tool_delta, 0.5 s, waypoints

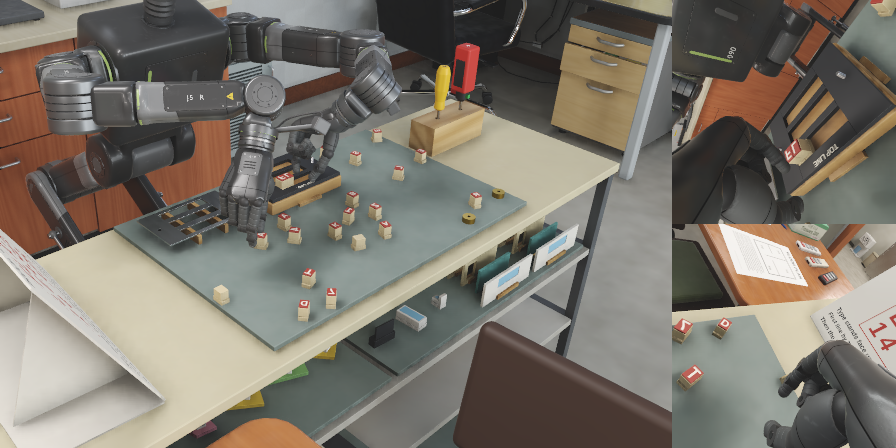R -102 695 1100, 0 100 0, -19 0 -98, 15, tips 15 26 124, 15 68 125, 7 43 74, -10 40 66, -22 39 59. L -28 699 1339, -27 92 -29, 76 2 -65, 14, tips 15 -27 124, 15 -68 126, 7 -43 74, -10 -41 66, -21 -39 59. Base. Camera 793, 2 52 85, 100 -4 0

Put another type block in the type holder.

R502537499499501515501t500500500i500499500m500500500r500500500l500500500 L437525561499499500501t500500500i500500500m500500500r500500499l500500501 B500500500
